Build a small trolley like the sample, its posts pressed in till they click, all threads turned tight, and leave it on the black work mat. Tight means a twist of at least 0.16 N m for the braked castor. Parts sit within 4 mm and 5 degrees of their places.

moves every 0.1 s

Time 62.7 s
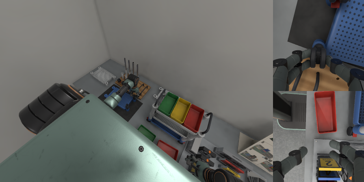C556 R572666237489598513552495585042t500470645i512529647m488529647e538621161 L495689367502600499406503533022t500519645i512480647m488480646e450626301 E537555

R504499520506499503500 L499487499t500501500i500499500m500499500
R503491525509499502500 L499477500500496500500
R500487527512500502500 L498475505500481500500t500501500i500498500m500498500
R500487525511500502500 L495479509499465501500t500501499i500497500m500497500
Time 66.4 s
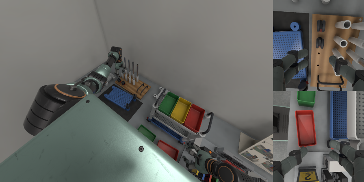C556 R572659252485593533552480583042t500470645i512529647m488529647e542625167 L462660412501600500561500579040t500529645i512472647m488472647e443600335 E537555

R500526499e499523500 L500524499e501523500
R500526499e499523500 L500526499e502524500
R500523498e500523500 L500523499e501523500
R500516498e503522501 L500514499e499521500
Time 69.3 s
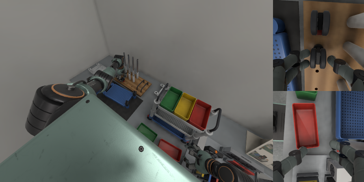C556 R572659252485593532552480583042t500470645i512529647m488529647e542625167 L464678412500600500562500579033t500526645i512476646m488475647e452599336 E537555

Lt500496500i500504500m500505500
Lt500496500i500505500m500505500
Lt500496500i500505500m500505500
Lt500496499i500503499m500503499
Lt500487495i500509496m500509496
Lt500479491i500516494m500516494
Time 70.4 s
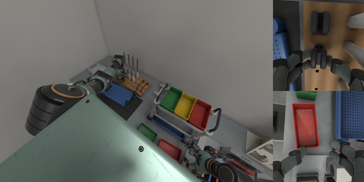C556 R572659252485593532552480583042t500470645i512529647m488529647e542625167 L464678412500600500562500579022t500520645i512481646m488481646e452599336 E537555

L500496499
L500487499500501500500
L500477496500505500500
L502473487498520501500
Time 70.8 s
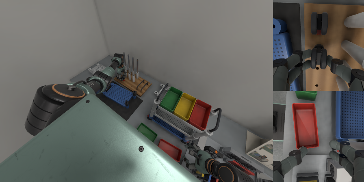C556 R572659252485593532552480583042t500470645i512529647m488529647e542625166 L464674412500600500562500578022t500520645i512481646m488481646e449600335 E537555

L503477475497536502500
L508482467498546502500
L513486461499549501500
L517489456499551500500
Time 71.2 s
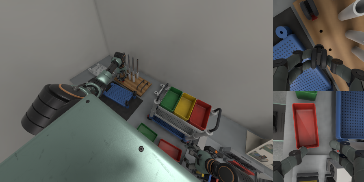C556 R572659252485593532552480583042t500470645i512529647m488529647e542625167 L467666400496600499596504529022t500520645i512481646m488481646e440608327 E537555

L519490455500551499500
L519492455500548499500
L518492458500544499500
L514494466500535499500
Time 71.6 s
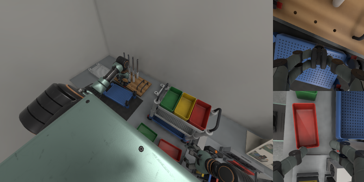C556 R572659252485593532552480583042t500470645i512529647m488529647e542625167 L473663385497600502595504470022t500520645i512481646m488481646e432614316 E537555

L510496476500525499500
L505497487500513499500
L502498495500505500500
hold
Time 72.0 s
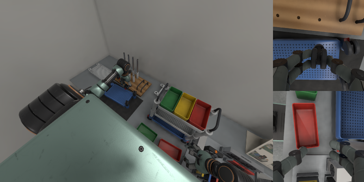C556 R572659252485593532552480583042t500470645i512529647m488529647e542625167 L477662377498600503582503442022t500520645i512481646m488481646e430615313 E537555

hold
R500499499
B498506500
B495517500
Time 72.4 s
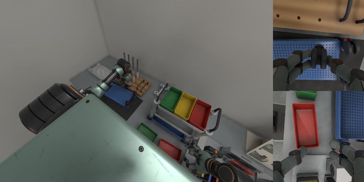C556 R572659252485593533552480583042t500470645i512529647m488529647e542625167 L477662377498600503582503442022t500520645i512481646m488481646e429616313 E537555

B491531499
B488542499
B485551499
B482558500
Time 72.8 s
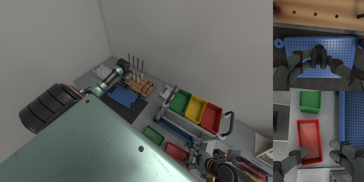C556 R572659252484593533552480583042t500470645i512529647m488529647e541625167 L476662377498600503582503442022t500520645i512481646m488481646e429615313 E537555

B481563500
B480565499
B481564499
B482561499
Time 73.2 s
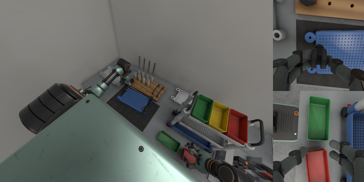C556 R573659252485593532552480583042t500470645i512529647m488529647e540625168 L477662377498600503582503442022t500520645i512481646m488481646e427616314 E537555

L501499499 B484556499
B486548499
B489537500
B492526500
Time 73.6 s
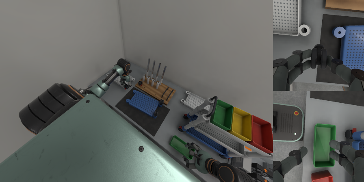C556 R573659252485593532552479583042t500470645i512529647m488529647e544625166 L478662377498600502582503442022t500520645i512481646m488481646e432616312 E537555

B496513500
hold
hold
hold
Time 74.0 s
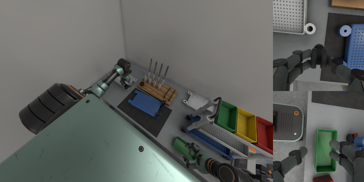C556 R573659252485593532552480583042t500470645i512529647m488529647e543625166 L477662377498600503582503442022t500520645i512481646m488481646e431616313 E537555

hold
hold
hold
hold
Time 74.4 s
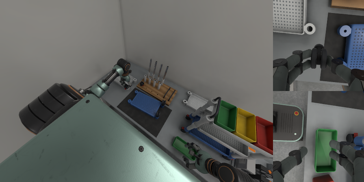C556 R573659252485593532552480583042t500470645i512529647m488529647e543625167 L477662377498600503582503442022t500520645i512481646m488481646e430616313 E537555

hold
L502499494500509500500
L504501488499520500500
L506503481499532500500
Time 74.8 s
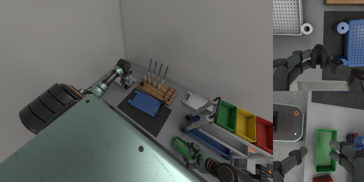C556 R572659252485593532552480583042t500470645i512529647m488529647e542625167 L478662375498600502574503432022t500520645i512481646m488481646e430616312 E537555

L507503477499540500500
L508502473498547500500
L508501471498549500500
L507501470498550500500
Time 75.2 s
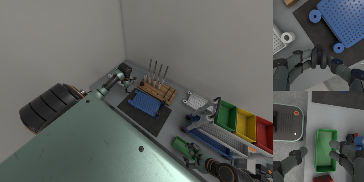C556 R572659252485593532552480583042t500470645i512529647m488529647e542625167 L481663365499600501521501402022t500520645i512481646m488481646e429619306 E537555

L505501469499550500500
L504505472499546500500
L503510475499542499500
L501515484499529499500
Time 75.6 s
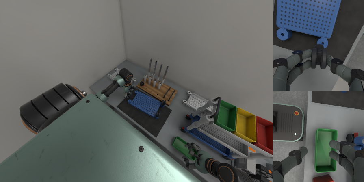C556 R573659252485593532552480583042t500470645i512529647m488529647e543625167 L483666354500600500457500410022t500520645i512481646m488481646e428622299 E537555

L500518492500516500500
L500512497
L500504499
hold
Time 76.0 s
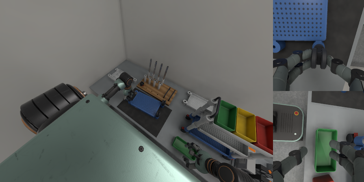C556 R572659252485593532552480583042t500470645i512529647m488529647e542625167 L483671352500600500445500417022t500520645i512481646m488481646e429624295 E537555

hold
L500499499
hold
L500501500
L499503501501500499500
L499505500
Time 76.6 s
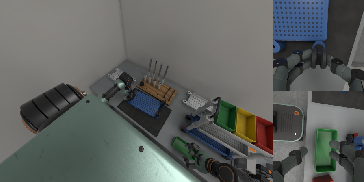C556 R572659252485593532552480583042t500470645i512529647m488529647e542625167 L483672352500600500445500416022t500520645i512481646m488481646e429624295 E537555

L499505499
L500505499
L500504499
L500502499
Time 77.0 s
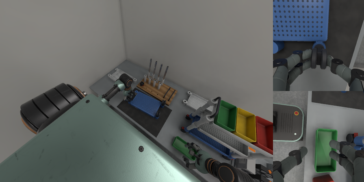C556 R573659252485593533552480583042t500470645i512529647m488529647e543625167 L483674352501600501445501416022t500520645i512481646m488481646e429624294 E537555

hold
L500499499
hold
hold
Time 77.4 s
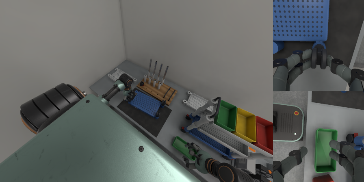C556 R573659252485593532552480583042t500470645i512529647m488529647e543625167 L483674352501600501445501416022t500520645i512481646m488481646e429624294 E537555

hold
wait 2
L501499501500523500500
L503499502500546500500
L504499502500558500500
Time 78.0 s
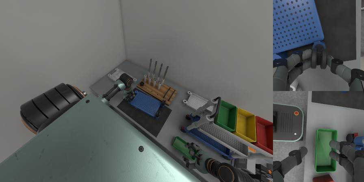C556 R573659252485593533552480583042t500470645i512529647m488529647e543625167 L483674353501600500423501437022t500520645i512481646m488481646e429624294 E537555

L504499501500559500500
L505499500500559500500
L505499500500558500500
L504499500500544500500
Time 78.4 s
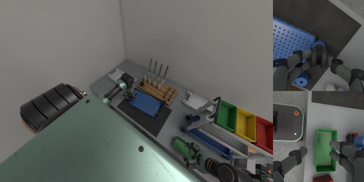C556 R573659252485593533552480583042t500470645i512529647m488529647e543625167 L485674353501600500401501515022t500520645i512481646m488481646e432625295 E537555

L502499499500520500500
hold
L500499499
Lt500481492i500516494m500516494
R496503495499500502500 Lt500491497i500507498m500507498
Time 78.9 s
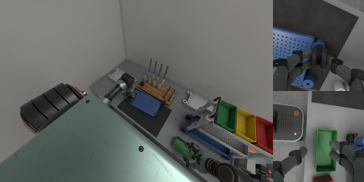C556 R572659252485593532552480583042t500470645i512529647m488529647e543625167 L485674353500600499405501532022t500521645i512481646m488481646e433625295 E537555

R491508490497499504500 L500498499t500501500i500499500m500499500
R485512483494499506500 L500490499t500502500i500498500m500498500
R480514478493499508500 L500481500500499500500t500499500i500500499m500500499
R481513478493499508500 L501476504501488499500t500500499i500499500m500499500
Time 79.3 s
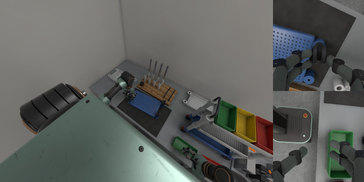C556 R566665245476594525552491585042t500470645i512529647m488529647e540623164 L485669353501600499405501530026t500523645i512480646m488480646e432624296 E537555

R485511481495499506500 L503478510501472499500t500503500i500496500m500496500
R491506489497499504500 L506482516501459500500t500506500i500492500m500492500
R496502495 L508488520500454500500i500493500m500493500
L509491522500452499500
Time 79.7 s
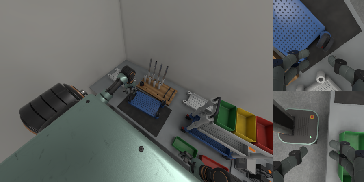C556 R562667241471593521552497586042t500470645i512529647m488529647e540622161 L488663359501600501402501482036t500527645i512474646m488474646e435623302 E537555

L509492523500451499500
L509494522501451499500t500501500
L511496522501450499500
L511498521500451499500
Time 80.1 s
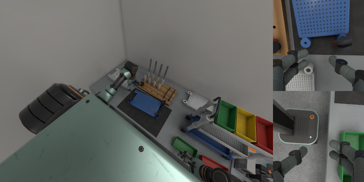C556 R562667241471593521551497586042t500470645i512529647m488529647e540622161 L492661370501600502443503418039t500529645i512473646m488472646e442622308 E537555

L511499520500451499500
L511500519500451499500
L512500518500451499500
L512499517500450499500
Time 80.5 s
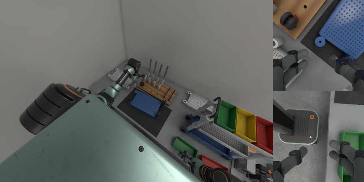C556 R562667241471593521551497586042t500470645i512529647m488529647e539622161 L497662378501600502508502400039t500529645i512472646m488472646e451620313 E537555

L512499516500451499500
L512499516500450499500
L512499515500451499500
L511499513500452499500
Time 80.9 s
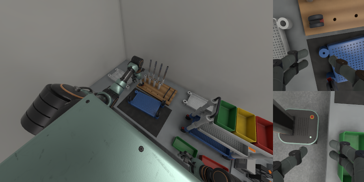C556 R562667241471593521551497586042t500470645i512529647m488529647e539621161 L502662385501600502571501429039t500529645i512472646m488472646e459618317 E537555

L511498513500451499500
L512497512500451499500
L512497512499451500500
L512497512499451500500
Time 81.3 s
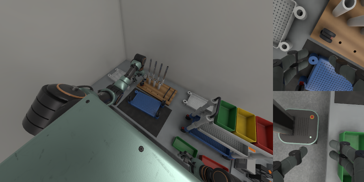C556 R562667241471593521551497586042t500470645i512529647m488529647e539621161 L507661390500600501600500491039t500529645i512472646m488472646e465614321 E537555

L512496512500451499500
L510496511500453499500
L509496509500457500500
L507496507500464500500
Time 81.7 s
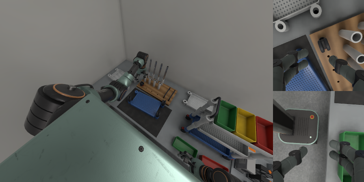C556 R562667241471593521551497586042t500470645i512529647m488529647e539621161 L511660395500600500585500552039t500529645i512472646m488472646e471609325 E537555

L506497504500474500500
L503498502500484500500
hold
hold
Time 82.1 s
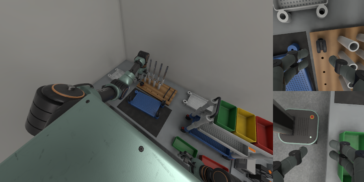C556 R562667241471593521551497586042t500470645i512529647m488529647e539621161 L512660396500600500573500568039t500529645i512472646m488472646e473607327 E537555

hold
B503495505
B511484515
B521471529
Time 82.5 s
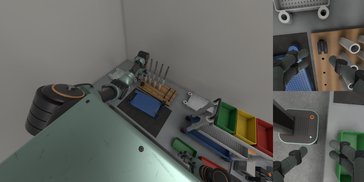C556 R563666241471594521552497586042t500470645i512529647m488529647e539622161 L514660396501600500574499568039t500529645i512472646m488472646e475607327 E537555

B530460539
B534455544
B532458541
B527464536
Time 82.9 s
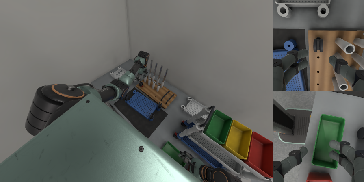C556 R561667241470593521551497586042t500470645i512529647m488529647e534621161 L512660396499600500574500568039t500529645i512472646m488472646e470607327 E537555

B518476525
B507491511
hold
hold
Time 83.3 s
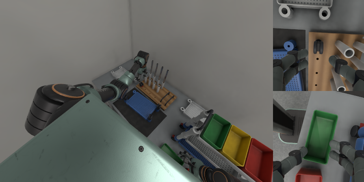C556 R562667241471593521551497586042t500470645i512529647m488529647e539621161 L512659396500600500574500568039t500529645i512472646m488472646e473608326 E537555

hold
hold
hold
hold
